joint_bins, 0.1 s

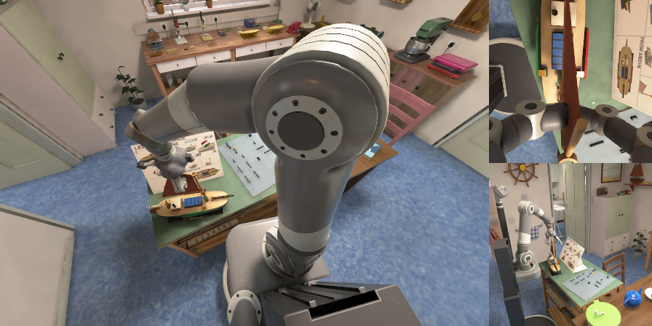R joints -21 7 27 118 -25 62 38, 373 312 310, 7 0 -100, 100 -2 7, 0, tips 0 -12 157, 30 95 176, 0 7 159, -30 95 177. Torso joints 832. Camera 11 142 871, 56 -12 -82, -20 -98 0

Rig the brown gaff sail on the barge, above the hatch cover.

128 129 128 128 128 127 129 0 128 128 128 128 128 128 128 128 128 128 128 128 128
